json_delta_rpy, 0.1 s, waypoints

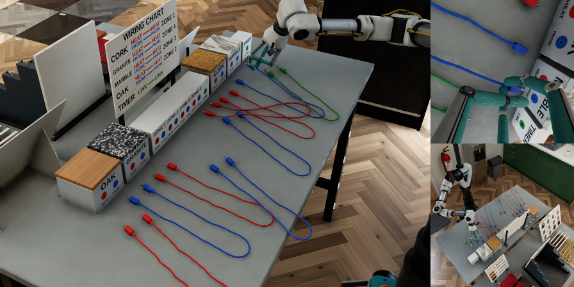R 688 -448 49, 41 -19 -89, 81 -37 45, 25, tips 0 37 173, 6 6 199, -8 6 199. Base. Camera 284 1056 936, 27 -73 -62, -94 -35 0

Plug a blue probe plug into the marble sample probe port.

{"arm": {"position": {"x": 10.2, "y": -37.0, "z": 6.0}, "rotation": {"roll": 0.1, "pitch": -0.3, "yaw": 12.4}, "grip": 0.13, "thumb": {"thumb_x": 0.0, "thumb_y": 0.2, "thumb_z": -0.8}, "index": {"index_x": -14.3, "index_y": -0.8, "index_z": -5.2}, "middle": {"middle_x": 14.5, "middle_y": -1.6, "middle_z": -5.3}}, "base": {"forward": 0.2, "left": 0.2, "turn_left": 0.0}}
